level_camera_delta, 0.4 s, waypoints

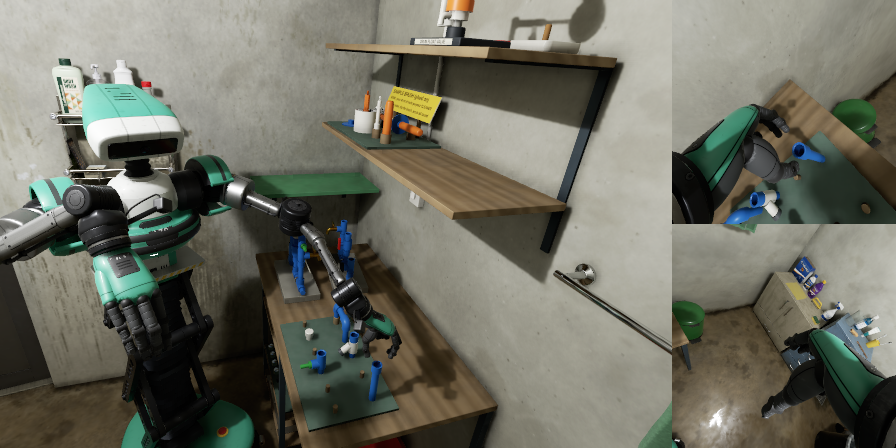R -286 438 496, 0 100 0, 72 0 -69, 96, tips 15 -12 123, 21 106 124, 4 106 125, -13 107 122, -28 104 102. L 169 753 796, 0 100 0, -99 0 -12, 48, tips 15 -15 124, 24 -78 125, 6 -78 125, -10 -40 66, -21 -39 60. Base. Camera 939, 3 42 91, 100 -7 0

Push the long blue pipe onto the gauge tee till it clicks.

R500500501 L500508499500500500496t500497500i500503500m500502500r500500499l501500500 B500500500
